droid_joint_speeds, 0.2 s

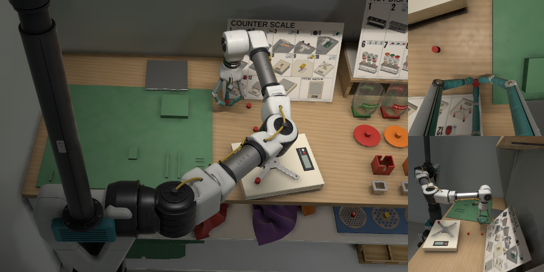R joints 83 51 -69 65 -103 96 135, 660 -386 827, 0 0 -100, 56 83 0, 12, tips 0 -12 198, 11 6 199, -11 6 198. Torso joints 257. Base. Camera -463 -222 2161, 59 -5 -81, -2 -100 5

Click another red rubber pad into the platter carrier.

[0.14, 0.03, 0.03, 0.06, 0.03, 0.18, -0.06, 1.00, 0.000, 0.000, 0.000, 0.000, 0.000, 0.000, 0.000, 0.000, 0.000, 0.000, 0.000, 0.000, 0.00]
